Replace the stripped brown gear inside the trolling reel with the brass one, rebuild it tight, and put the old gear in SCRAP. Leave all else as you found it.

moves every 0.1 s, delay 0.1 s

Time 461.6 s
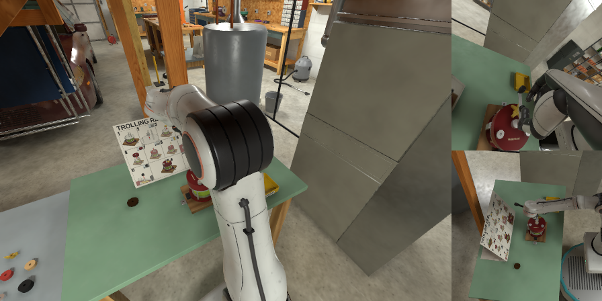C540 R482632392499600499598501518006t524546655i525587657m509561604r486557592l469556583e500539298

R501498500501449501500l501499501
R501499500502451500500
R500503500503451500500
R500506500503454500500
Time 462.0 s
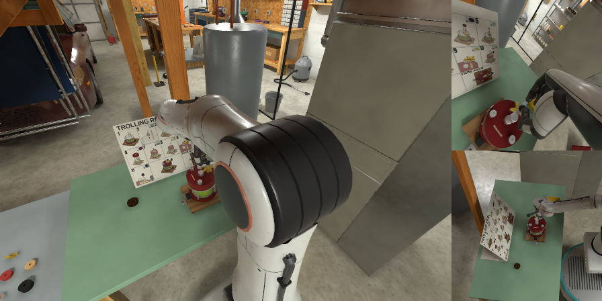C540 R482632393501600498558501581007t524546655i525587657m509562605r486557594l470555584e512534279

R500506499503461501500
R500504499503469502500t500502500i500497500
R501502500503482501500t500505500i501495500
R501501501502494501500i501495500
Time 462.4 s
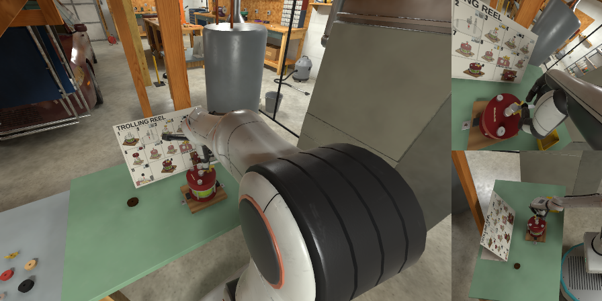C540 R482635393501600501508499600005t524548655i525586657m509562605r486557594l470555584e517534268

Rt500504500i501495500
Rt500499500i500495500
R501500500i500495500
R501500500500501500500t500501499i500498499
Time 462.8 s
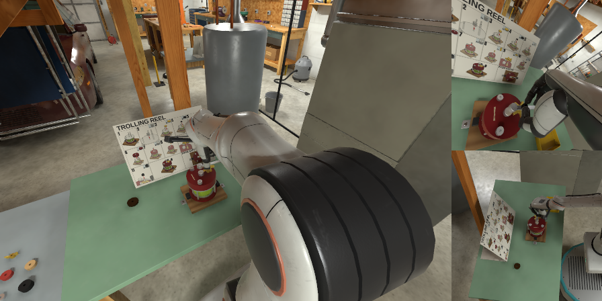C540 R482635393500600502506498600000t524549655i526581657m509562605r486557594l470555584e517534267

R501501499500510500500t501504498i501497498m500500498r500501497l500500498
R500501498499521500500m500500496r500500496l500501497
R500500498499531500500t501506498i501495498m500500495r500500496l501500496
R500500499499538500500m500500495r500500496l501501496
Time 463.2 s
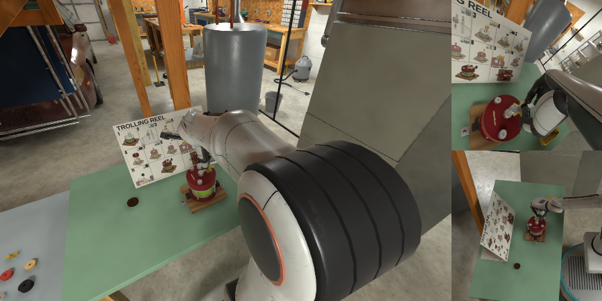C540 R482635393500600501527499596000t524550655i526581657m509562602r486557591l470556582e517534268

R500500499499542500500t501507497i501493497m500500496r500500496l501501497
R499500499499546499500m500500496r500501496l500501497
R499500499499549499500t502508496i501493496m500500496r500501496l500501497
R498500500499550498500t502509496i501492496m500500496r500501496l500501497
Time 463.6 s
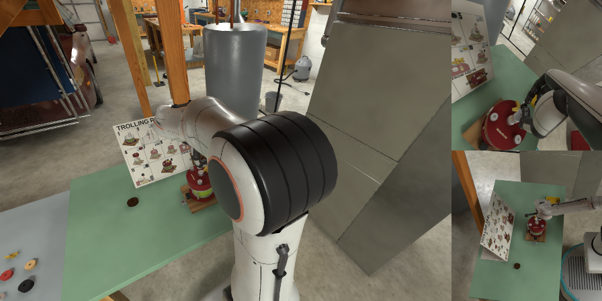C540 R482635392500600501581499558000t524549655i526580657m509562596r486558586l470557577e510535281

R498500500499550498500t502510496m500501496r499501497l500501497
R498500500499552498500t502510495m500501497r499501497l500501497
R498501501499553498500m500501497r499501497l500501498
R499501501498554499500
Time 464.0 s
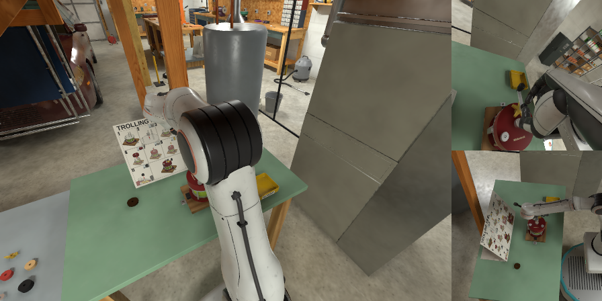C540 R482635391503600501599497484000t523550655i526580657m509563591r486559581l469559574e498541302

R499501501498556500500m500501498r500502498
R499501502498557500500
R500501502499556501500
R501501502500551501500
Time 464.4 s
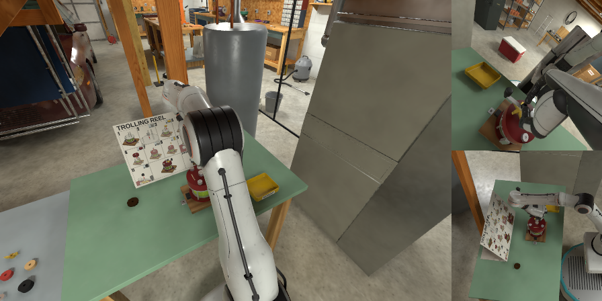C540 R481635391504600497553495415001t524550655i526580657m509564589r486560580l469559573e494553322

R501501502500546501500
R501500501500540502500
R502500501500535502500
R502500500500524502500
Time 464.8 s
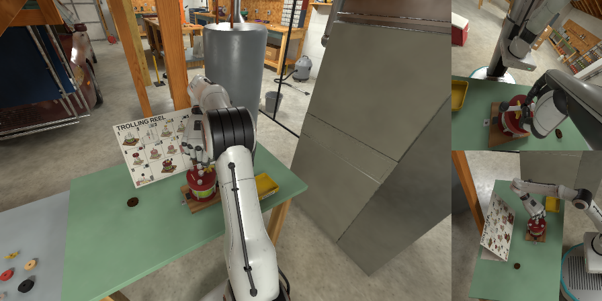C540 R481636392501600495489496401001t523550655i526580657m509564589r486560580l469559573e501556329

hold
R501500499501502501500
hold
hold
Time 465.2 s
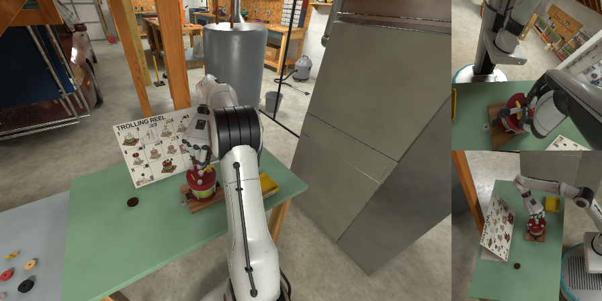C540 R480636392500600495474496404001t523550655i526580657m509564589r486560580l469559573e504555328

R502500500500500501500t503509496l500500499
Rt501504498i501496498l500500499
R502499499500498500500t500499500i500499500l500500501
R502496499501487500500i500501500l500500501
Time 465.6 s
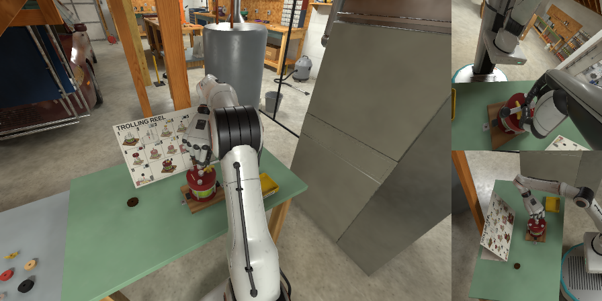C540 R481636392500600495474495404001t523550655i526580657m509564589r486561579l468559572e504555328

R501494499501475501500t500498500i500502500
R500492498500467500500t500497500i500503499l501500500
R500492498500462499500t500496500i499506500m500498506r500498505l502498503
R499495498500456499500t501499500i499505500m500499508l501499505
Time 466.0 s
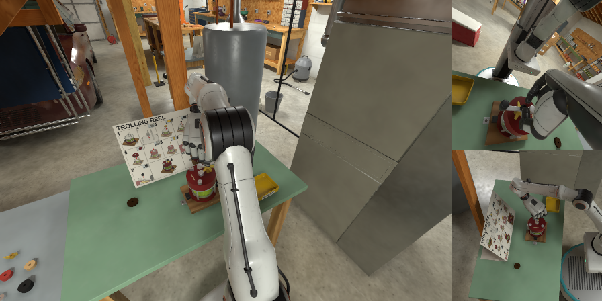C540 R481633392500600496514496401005t523547655i526583657m509564589r486560580l468559573e500556328

R500497497499448499500t501500500m500500508r500496506l500499506
R501498497500445498500i500500499m499500508r500499508l500499503
R502498498500444498500m499500503l500500502
R502498499500446499500m500500503r500501505l501500502
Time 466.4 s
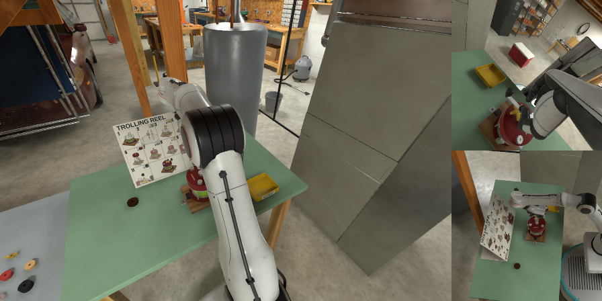C540 R482632392503600498580496440007t524546655i525587657m509562600r486557589l469557579e494550319

R501499499500446499500m500500503r500500503l501500502
R501498499501448499500m500499505l500500502
R501498499501449500500m500500503l500500502
R502498500501450500500m500500502r500500501
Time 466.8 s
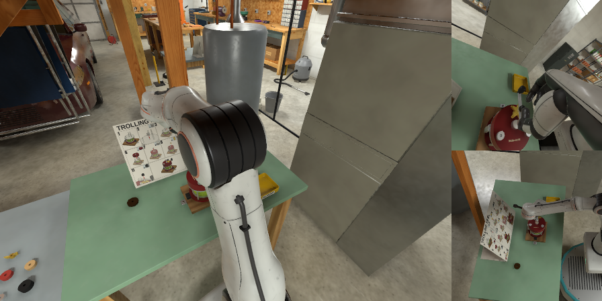C540 R482632392505600500599495516006t524546655i525587656m509562604r486557593l469557582e498540300

R501499499501452501500l501499502
R501499499501453501500
R501501500502454501500
R501504500502456501500l501499501
